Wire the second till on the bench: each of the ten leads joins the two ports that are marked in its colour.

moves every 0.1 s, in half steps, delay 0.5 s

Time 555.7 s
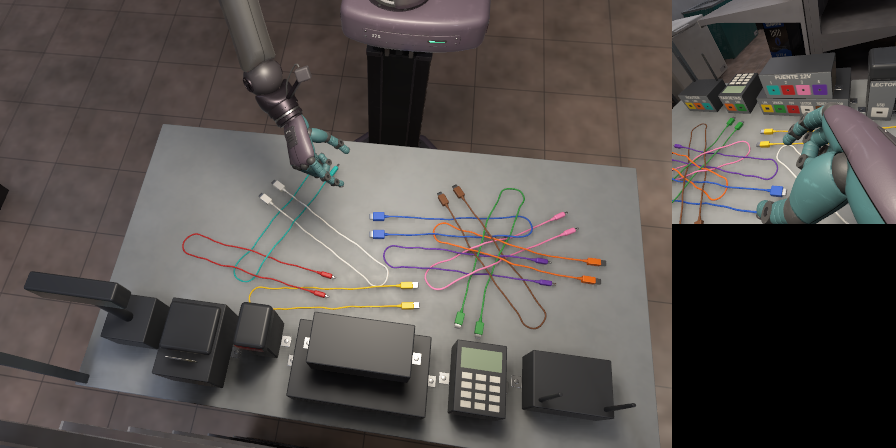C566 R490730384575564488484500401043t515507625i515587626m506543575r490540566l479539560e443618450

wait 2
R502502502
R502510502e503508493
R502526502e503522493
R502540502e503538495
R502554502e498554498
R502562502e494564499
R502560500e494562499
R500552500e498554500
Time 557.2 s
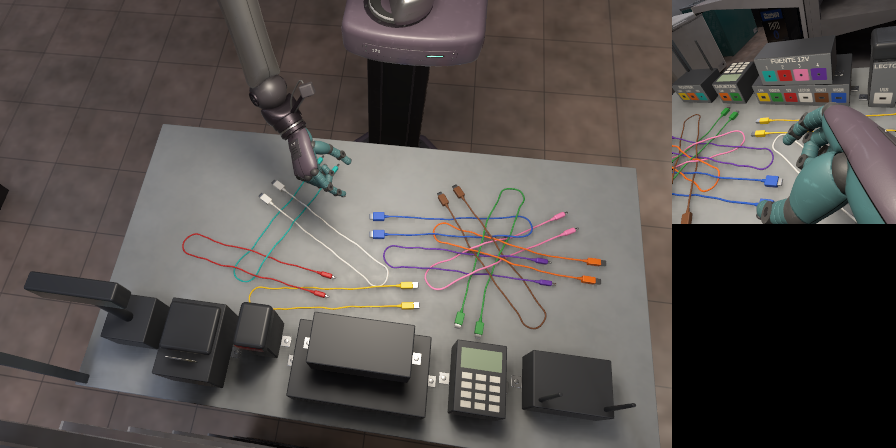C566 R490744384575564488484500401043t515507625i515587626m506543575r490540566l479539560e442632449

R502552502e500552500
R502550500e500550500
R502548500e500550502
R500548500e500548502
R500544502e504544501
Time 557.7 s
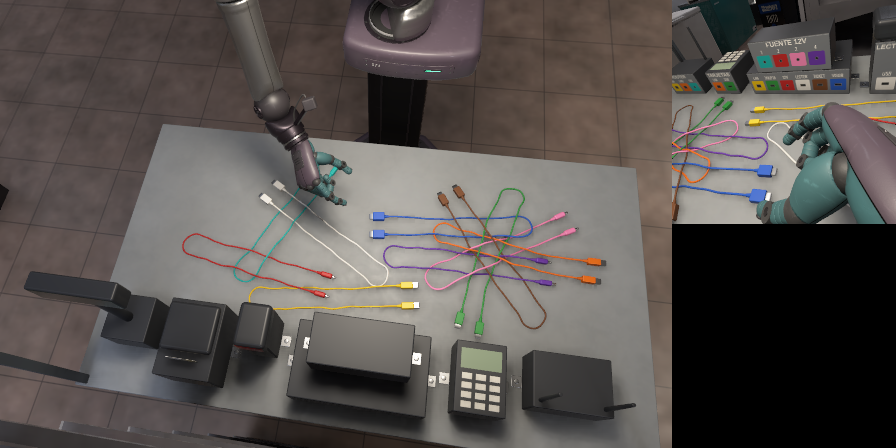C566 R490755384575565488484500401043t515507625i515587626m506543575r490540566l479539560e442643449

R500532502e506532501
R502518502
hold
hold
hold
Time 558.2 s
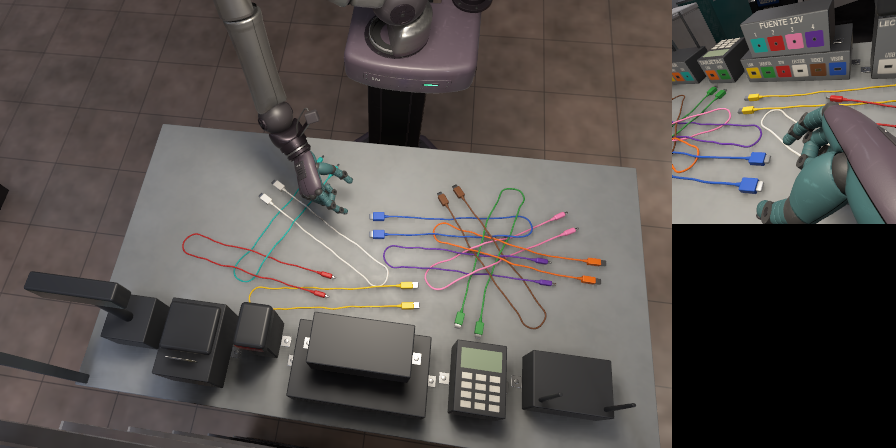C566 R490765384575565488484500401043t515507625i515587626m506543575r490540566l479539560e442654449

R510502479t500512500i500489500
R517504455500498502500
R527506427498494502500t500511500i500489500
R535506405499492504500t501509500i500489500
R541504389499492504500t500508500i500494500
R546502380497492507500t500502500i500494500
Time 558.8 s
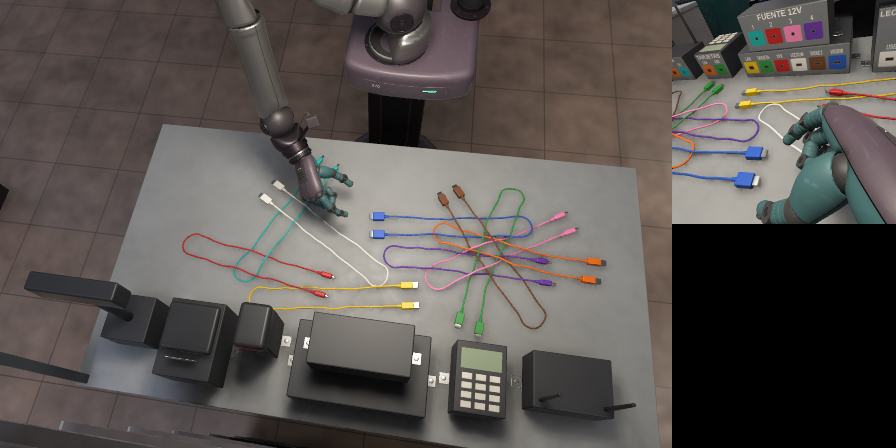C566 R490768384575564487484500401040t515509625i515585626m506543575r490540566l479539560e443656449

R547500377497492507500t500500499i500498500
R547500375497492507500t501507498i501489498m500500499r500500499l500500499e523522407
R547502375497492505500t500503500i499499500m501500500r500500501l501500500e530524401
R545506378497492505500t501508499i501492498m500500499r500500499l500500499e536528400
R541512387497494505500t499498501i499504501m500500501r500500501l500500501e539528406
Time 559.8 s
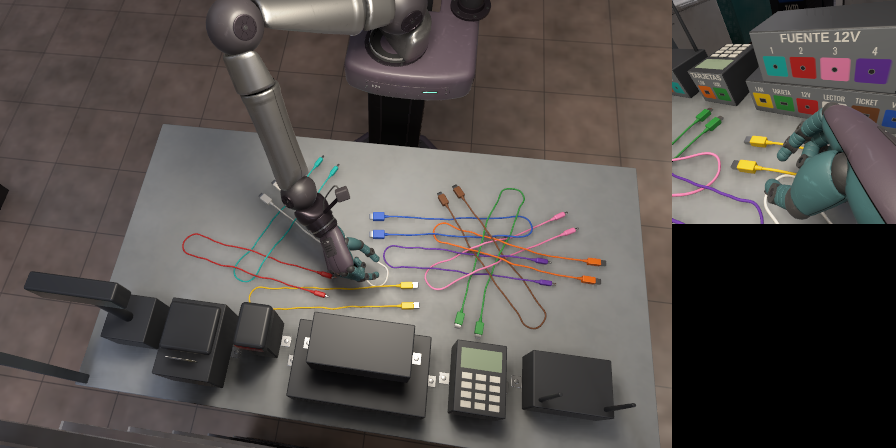C566 R507770337572569495496497400009t516529624i516563625m506543574r490540566l479539559e450666414

hold
hold
hold
R521510502
R539522500
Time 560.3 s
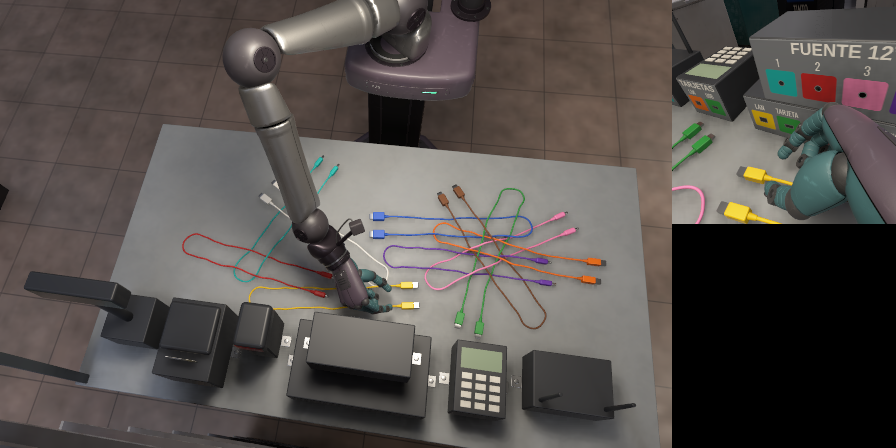C566 R512774325571571496499495400014t515526624i515568626m506544574r490540567l478539560e455670404

R549538500498500500500
R545544498
R531544500
R518538500
R508524500
hold
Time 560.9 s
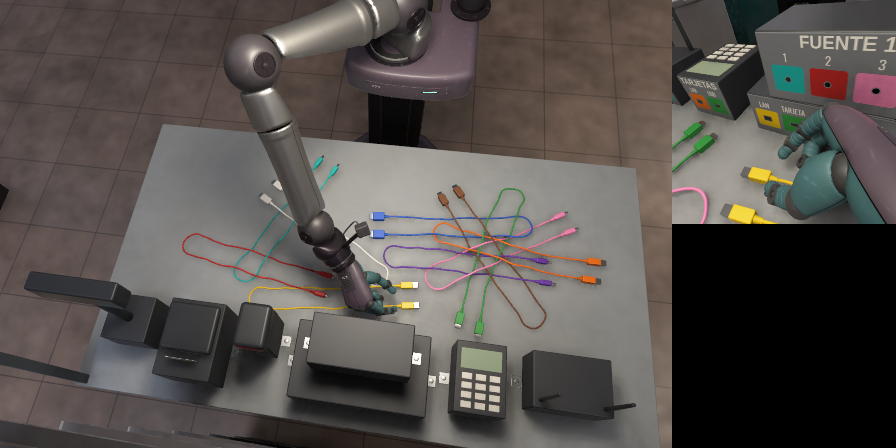C566 R517777325571571496499495400014t515526624i515568626m506543574r490540567l478539560e454675403

R500504502
hold
Rt497499501
hold
Rt497504500i500494500
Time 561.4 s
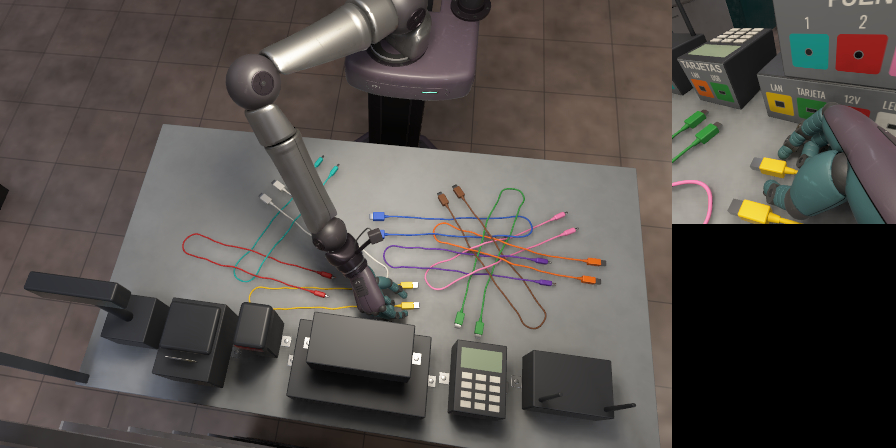C566 R521784324571570495499495400014t517526624i515568626m506543574r490540567l478539560e453684403

Rt498506500
Ri501494500
Rt498505500i501493500
Rt497506500i501494500
R500502502t497506500i500494500
Rt497506498i500494498r500500499l500500499
Rt498514494i502486494m500500498r500500497l501500498
Rt499522491i504478490m500500497l501500497
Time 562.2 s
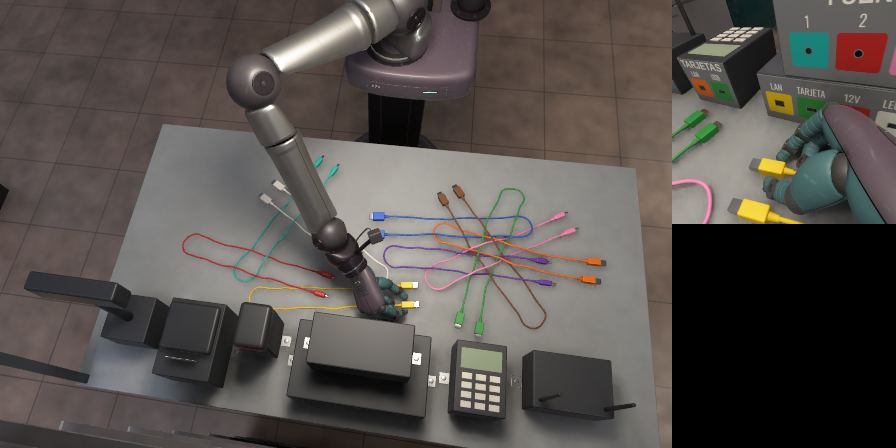C566 R521784324571570496499495400006t518531625i516562626m506543574r490540567l478539560e453684403

Rt499524490i504478490m500500497r500500497
R500494502t499524491m500500497r500500497l501500497
R500482502m500500497r500500497
R498464502t500523491i501478490m500500497r500500497l501500498
R500448502t502517495i500484494m500500497r500500497l500500498
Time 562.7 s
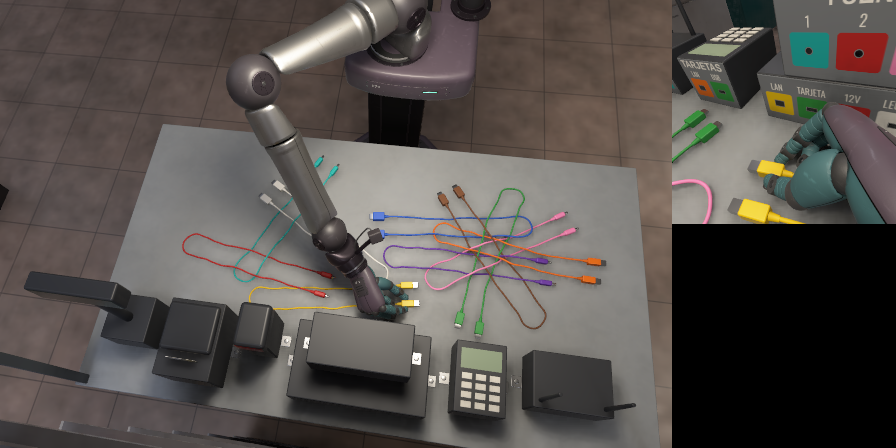C566 R521784324571570496499495400003t518532625i516557625m506543573r490540565l479539559e453684403

R500444502t503511497i499490496m500500497l500500498
R500448502t504511497m500500497r500501497l500500498
R500462502m500500497l500501498
hold
hold
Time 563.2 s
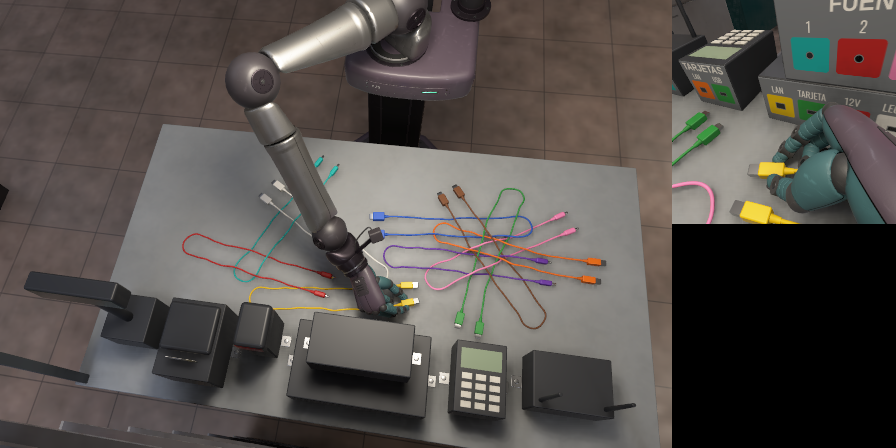C566 R521781324571571495499495400002t515533624i518557626m506544568r490540561l480539555e453680404

Rt500512497m500501499r499501499l500501499
hold
hold
Rt500516495i502485495r500502499l500501500e497506503
Rt501517494i503484494e480526519
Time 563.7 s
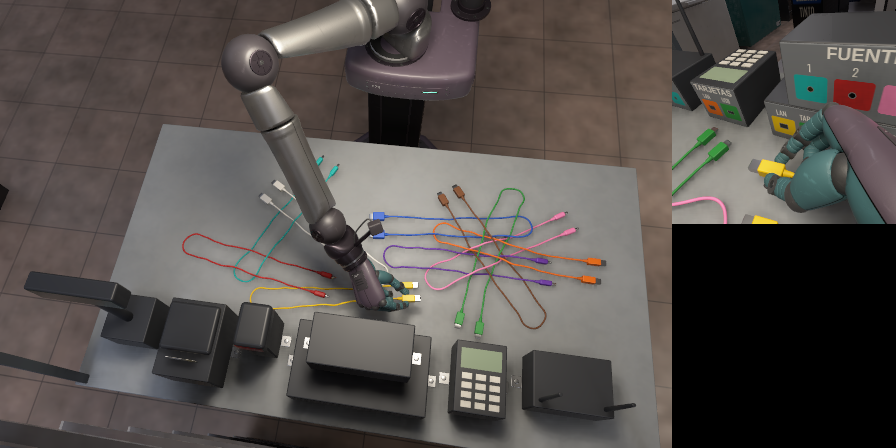C566 R521772324571571495499494400003t518533625i516558625m506544564r491541557l479540552e453673405

Re468544532
Re465552536
Re470548533
Re477540527
Re481538525
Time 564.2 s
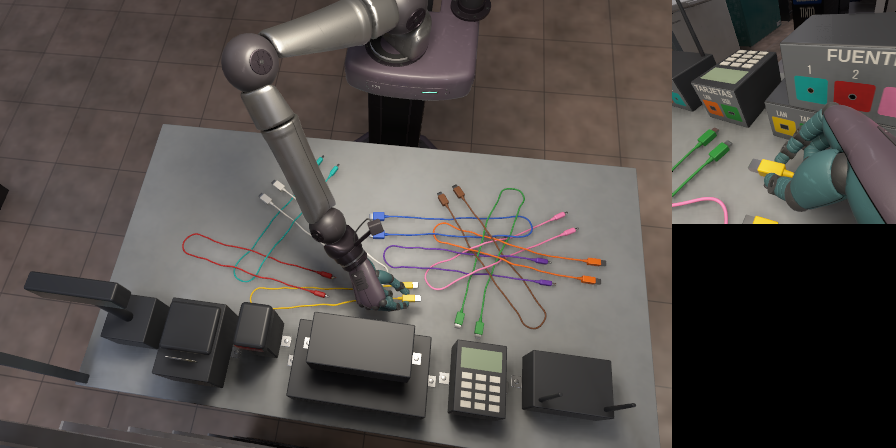C566 R521772324571571495499495400003t518533625i516558626m506545563r490542556l478541551e452675406

Re486532519
Re489530515
Re489526517
Re492526512
Re492522512
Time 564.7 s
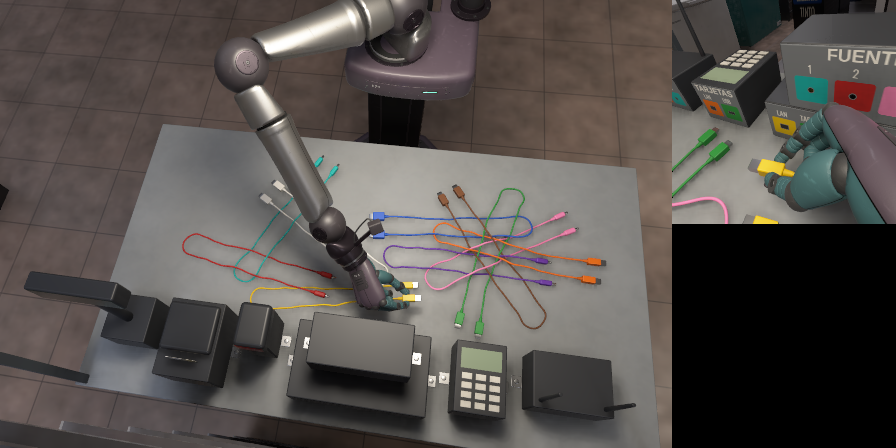C566 R521772324571571495499495400002t518534625i516558626m506545563r490543556l478542551e446684413

Re494522511
hold
Re492524512
hold
hold
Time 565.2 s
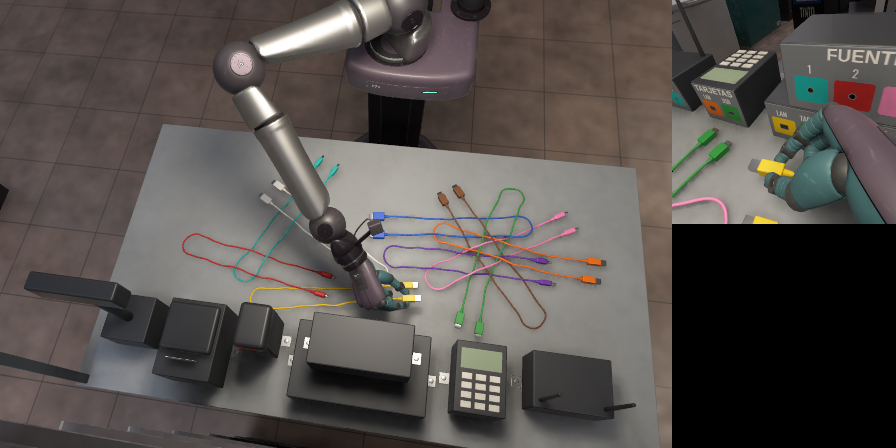C566 R521772324571571495499495400002t518534625i516558626m506545563r490543556l478542551e444690416

hold
hold
hold
R503496503500510500500e495506507
R507496505500520500500e497498505
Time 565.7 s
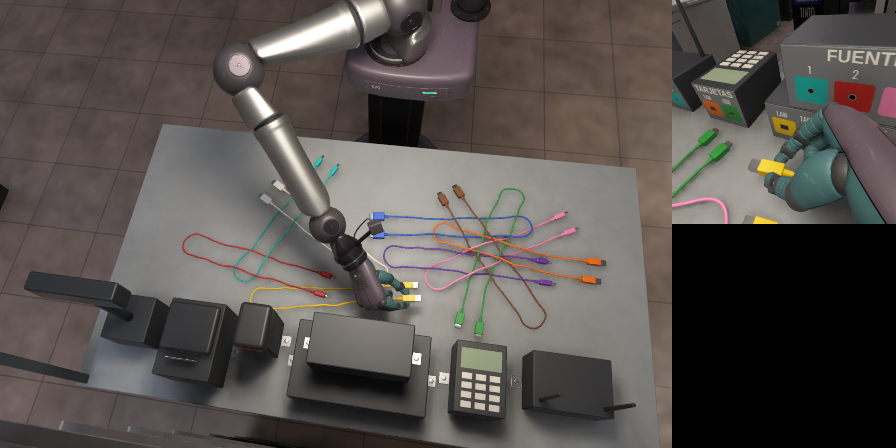C566 R521772324571571495499495400002t518534625i516558626m506545563r490543556l478542551e443694418

R510494506500532500500e509456484
R512492508498542500500
R514490509498550498500
R516490509498558498500t501520493i503480492
R512492510500562500500t501518494i502482493
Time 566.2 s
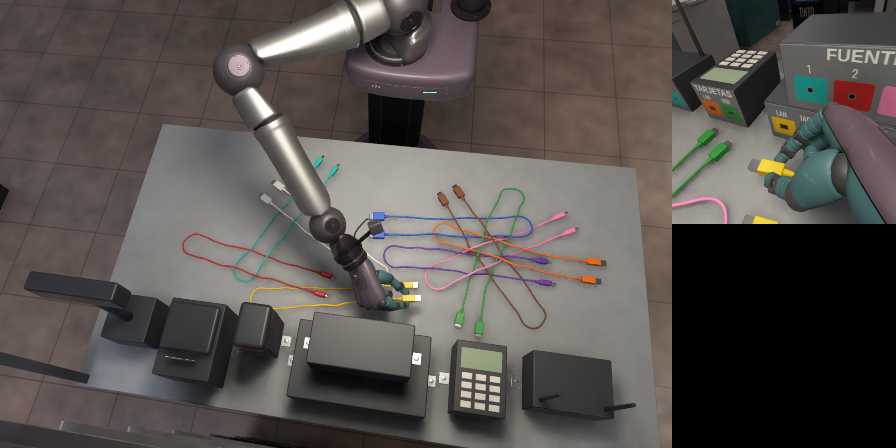C566 R521772325570571494496495400002t518534625i516558626m506545563r490543556l478542551e442694419

R512494510500564502500t502521492i504479491
R510496510500564502500t502525490i505476489
R513498512500564502500t502528488i505473487
R515498511502564502500t502531486i506470485
R519500510502564502500t503533484i507467482e555538435
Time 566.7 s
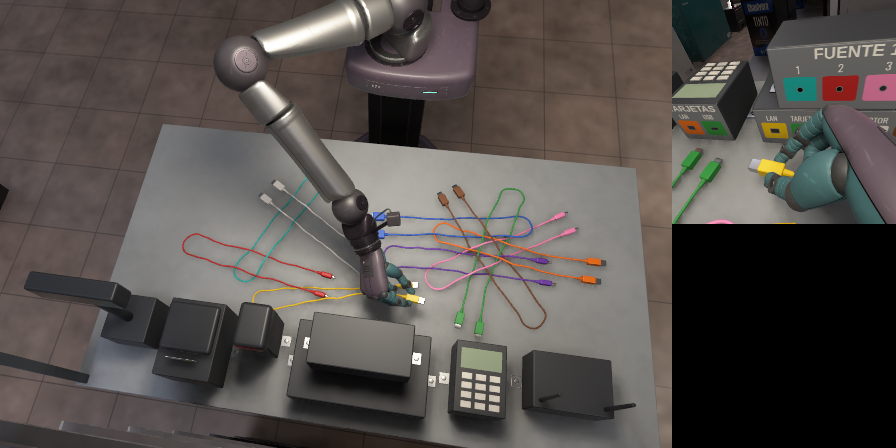C566 R523771325565570470463494407002t518534625i516558626m506545563r490543556l478542551e451677407

R519500510502564502500e560550436
R521500510502564502500e562556437
R520498508502564502500e567558440
R520498508502564502500e566564447
R520498508502564502500
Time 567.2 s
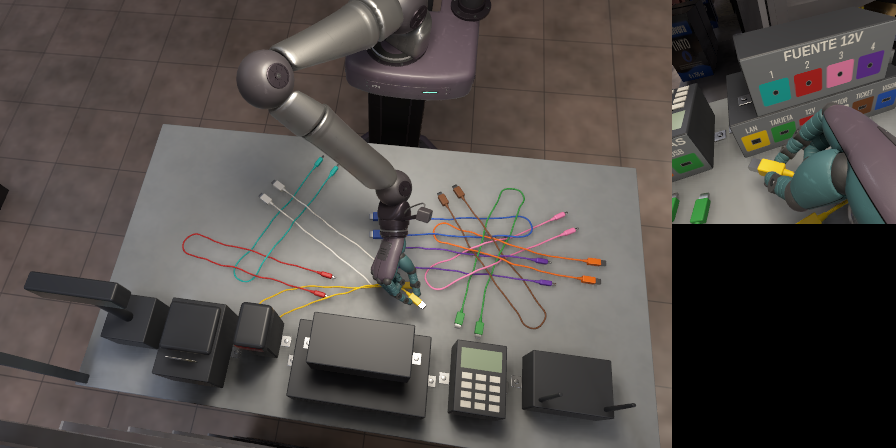C566 R525770325544570444425494434001t518534624i516558626m506545563r490543556l478542551e464676392

R520500506502564502500
R518506496502560500500e582538454
R513518485500556500500e593516457
R507530468500540500500t501529486i507469484m500501499e584504463
R501540457500524500500t500522491i505476489l500500499e562508474
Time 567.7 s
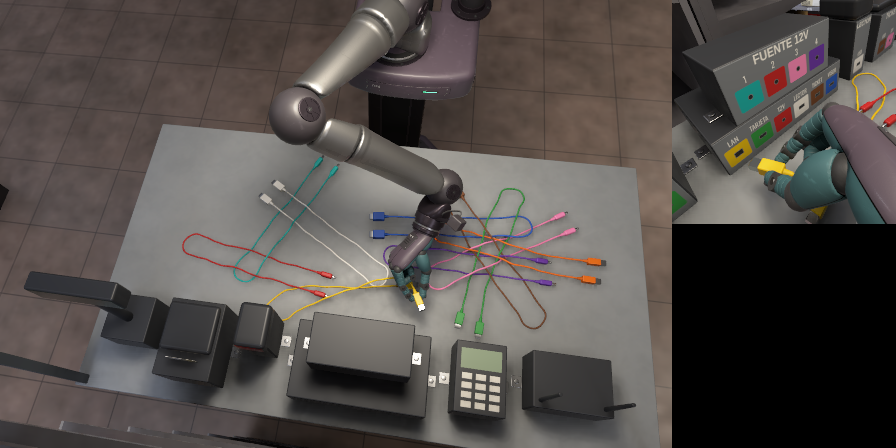C566 R528769326514571431403494475001t519535624i516558626m506545563r490543556l478542551e477689381

R495536456500512500500t499514495i503483493r500501499
R492526463t499518494i504480492r500500499
R495512477t499517494i503481493
R496504491t499516495i502483494
Rt501516494
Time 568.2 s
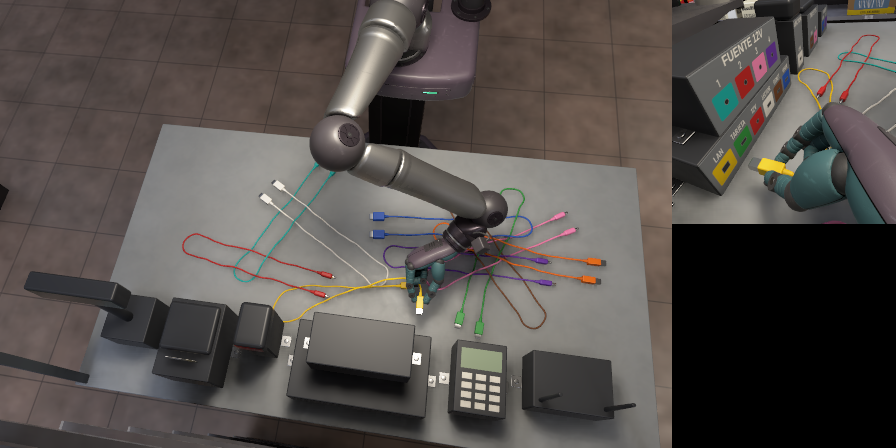C566 R530773323486571431401493513001t519535624i516558626m506545563r490543556l478542551e494693373

Rt502516495r500500501
hold
hold
hold
hold
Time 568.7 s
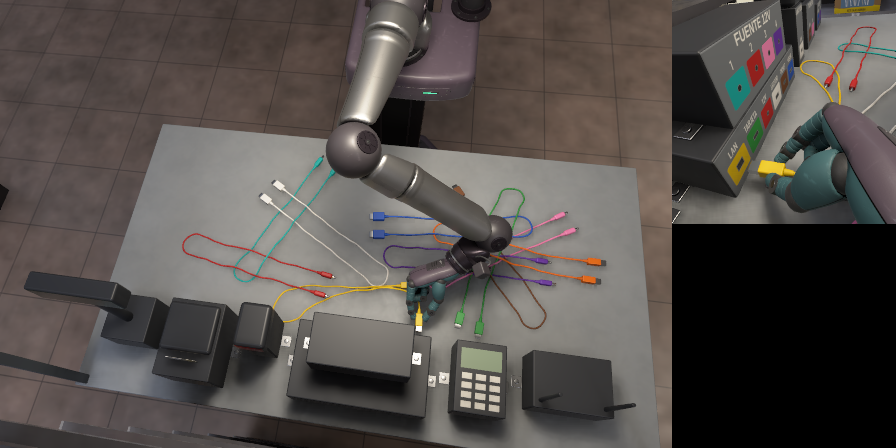C566 R529777317483571432402493517003t517533624i516558626m506546562r490543555l478542550e497695372

R497498503
hold
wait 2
R500498500500502500500
R499498496500506498500
R501498494500508498500
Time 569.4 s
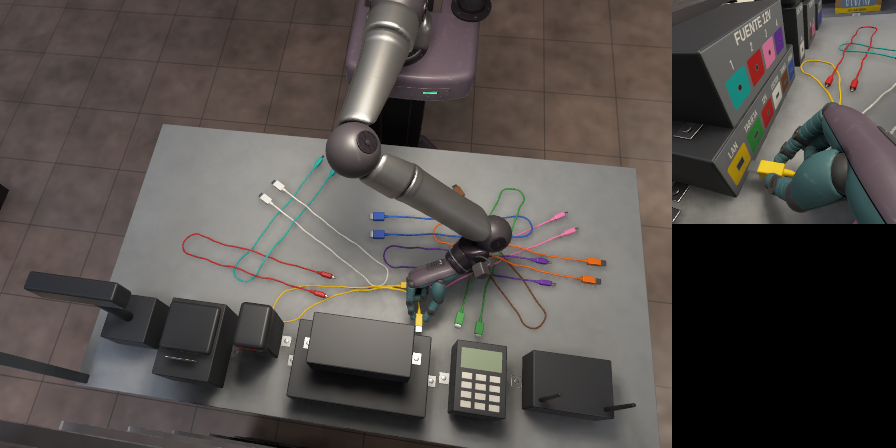C566 R529777317484571432402493517003t517533624i517558626m506546562r490543556l478542550e497695372

R500498492500508498500
R501498494500508498500
R501498494500508498500
R499498494
R498498492t503517494l501500501
R496498493
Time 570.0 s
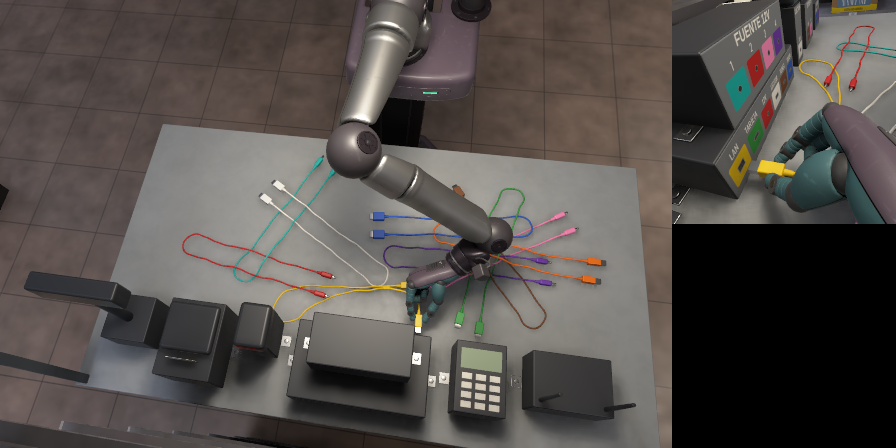C566 R529777316482571432402494520003t517533625i517558626m506546562r490543556l478542550e498696372

R496498493
R499498494500500498500
R499498494497500497500
R499498494497500495500
R498498492499500494500t502517494i503481492
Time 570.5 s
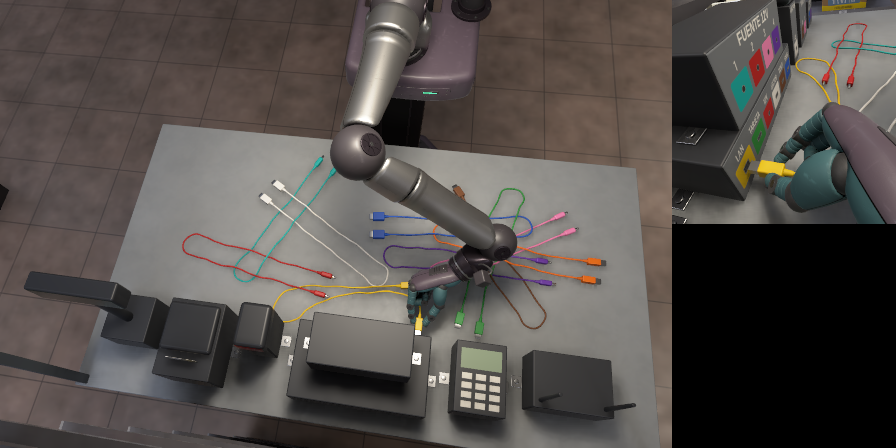C566 R529777314480571433403495524003t518533624i517558626m506546562r490543556l478542551e499697372

R498500490499500494500t502521492i503478490
R497500488499500494500t503524491i504475488
R497500488499500494500t503527488i503471485
R499498488497500495500t504530486i502468482
R499498486t505533484i506467481
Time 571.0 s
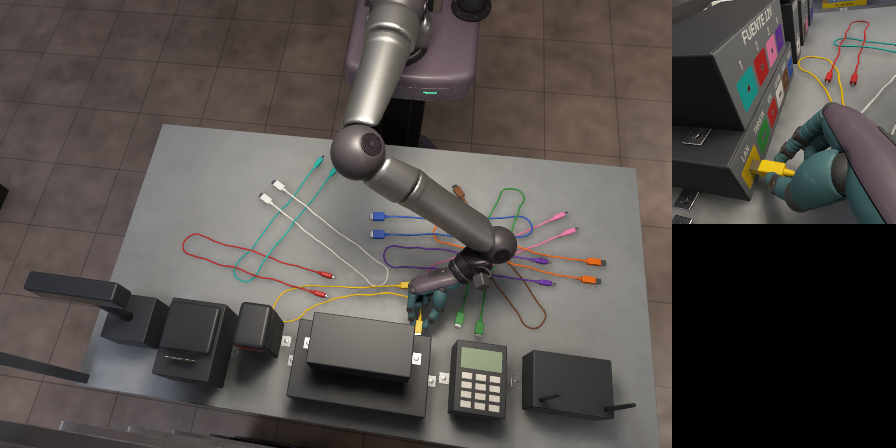C566 R529777313481571432403497524003t518534624i516558626m506546562r490543556l478542551e498696372

R499498484t506533484i507467482
R498498482
R500500480t507532485
hold
Rt503532484
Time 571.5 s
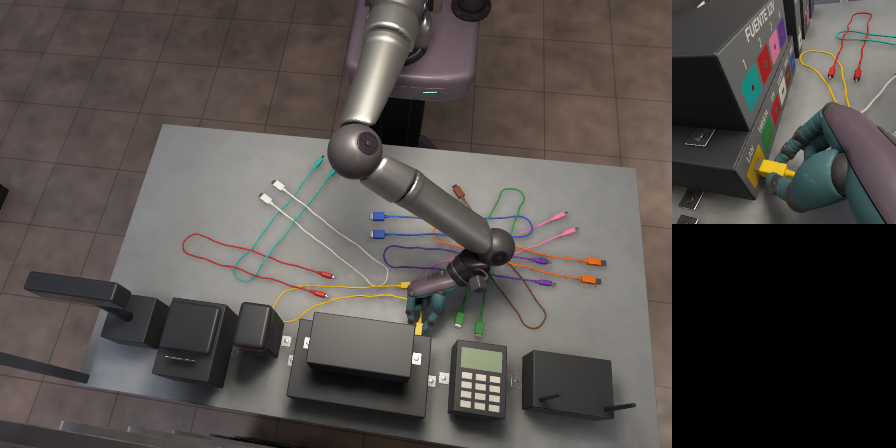C566 R529777311483572432403501524002t517534624i516557625m506546562r490543556l478542551e497697372

hold
hold
hold
hold
R501500496t506530486i507465481
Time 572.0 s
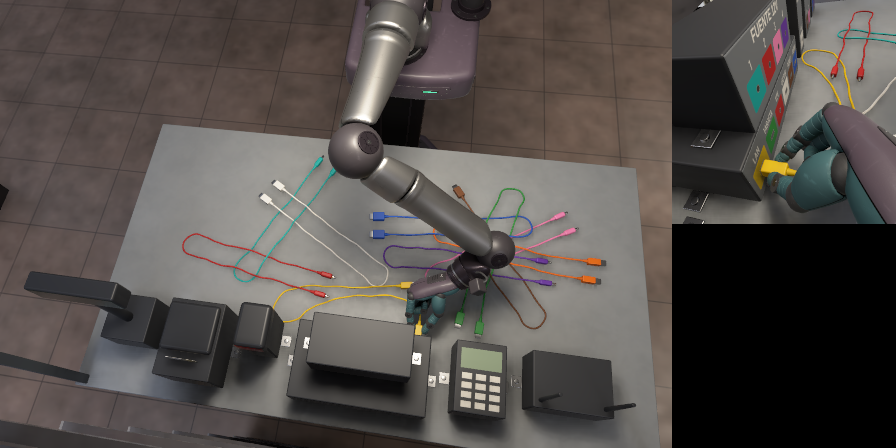C566 R529777310483572432403501525001t515535624i516558626m506546562r490543556l478542551e498697372

R500500500
R498498502
R499498506
hold
hold
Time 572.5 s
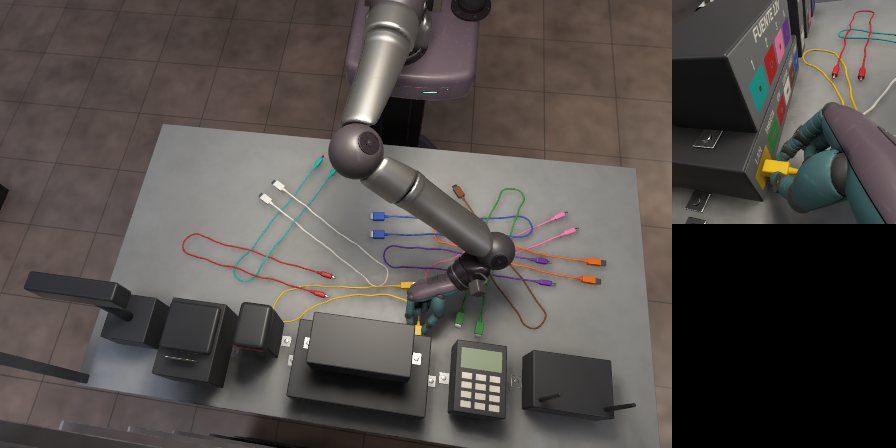C566 R529777309483571432403501525001t513537623i516559626m507546562r490543556l478542551e498697372

Rt505529487i506468483
Rt504521492i504475489r499500499l500500499
Rt503514495i503482493
Rt503518494i503479492
Rt501509497i501489496
